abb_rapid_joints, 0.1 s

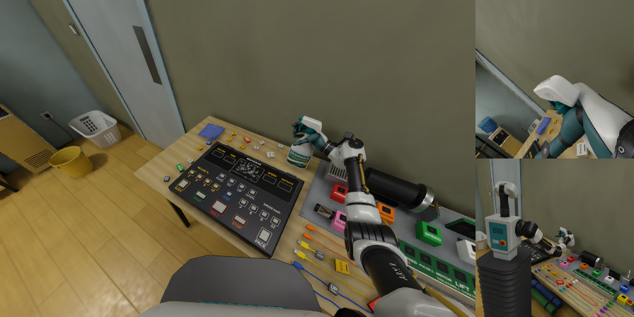R joints 34 24 67 103 -52 6, 651 -216 200, 19 98 -6, 97 -18 13, 78, tips 16 -28 114, 23 71 125, 5 58 114, -12 56 112, -29 56 107. Torso joints 399. Base. Camera 77 0 649, 66 4 -75, 5 -100 0
MoveAbsJ [34.2,24.3,67.3,103.3,-52.5,6.1], vmax, fine, tool0;
g_MoveTo 77.6;
Set_thumb [16.3,-27.8,113.7];
Set_index [22.8,71.4,124.9];
Set_middle [5.0,58.1,114.2];
Set_ring [-11.8,55.9,112.0];
Set_little [-29.5,55.7,107.1];
Set_torso [398.7];
Set_base [0.0,0.0,0.0];

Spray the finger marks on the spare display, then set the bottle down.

MoveAbsJ [34.2,24.3,66.8,105.0,-52.4,4.9], vmax, fine, tool0;
g_MoveTo 96.0;
Set_thumb [14.8,-37.6,103.4];
Set_index [21.1,130.6,106.3];
Set_middle [4.0,134.8,104.6];
Set_ring [-11.8,122.8,108.6];
Set_little [-32.3,120.1,89.1];
Set_base [-0.1,0.2,0.0];
